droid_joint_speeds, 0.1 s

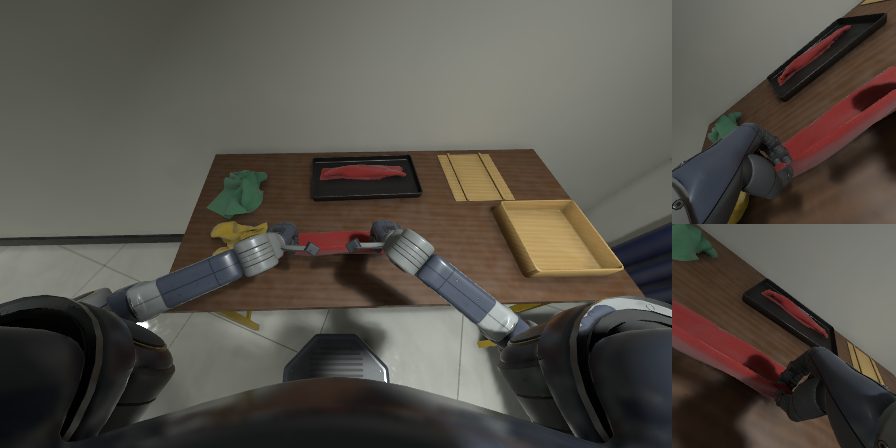R joints 69 32 -110 120 3 -80 53, 402 -113 86, 1 5 -100, 100 -1 1, 0, tips 15 41 123, 21 55 125, 5 56 124, -13 52 121, -27 54 110. L joints 64 49 -116 119 10 -73 69, 401 126 75, 1 -6 -100, -100 1 -1, 0, tips 16 -42 122, 21 -56 124, 5 -58 124, -12 -55 122, -28 -56 109. Torso joints 646. Base. Head 0 57. Camera 102 0 674, 54 0 -84, 0 -100 0

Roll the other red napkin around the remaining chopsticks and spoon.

[-0.69, 0.05, 0.97, -0.20, 0.31, -0.19, -0.27, 1.00, 0.000, 0.000, 0.000, 0.000, 0.000, 0.000, 0.000, 0.000, 0.000, 0.000, 0.000, 0.000, 0.000, 0.000, 0.000, -0.31, 0.08, 0.53, -0.14, 0.35, -0.10, -0.21, 1.00, 0.000, 0.000, 0.000, 0.000, 0.000, 0.000, 0.000, 0.000, 0.000, 0.000, 0.000, 0.000, 0.000, 0.000, 0.000, 0.004, 0.000, 0.000, 0.00, 0.00, 0.00]
